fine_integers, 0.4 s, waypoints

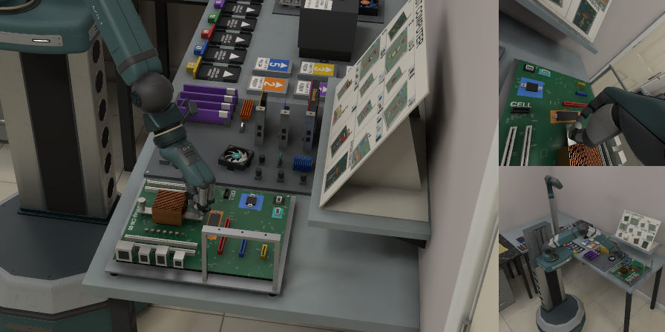R 494 534 57, 0 0 -100, 65 76 0, 8, tips 16 30 125, 16 61 125, 7 45 70. Base. Camera 1638 796 1040, -79 -11 -60, -16 99 2
49429,53357,5739,10847,29475,29,775,1598,3033,12497,1586,6117,12545,653,4500,6952,0,0,0

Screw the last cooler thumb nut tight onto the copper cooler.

49481,53319,5738,10854,29475,24,314,210,3418,12499,2803,5757,12550,653,4490,6863,3,0,-2
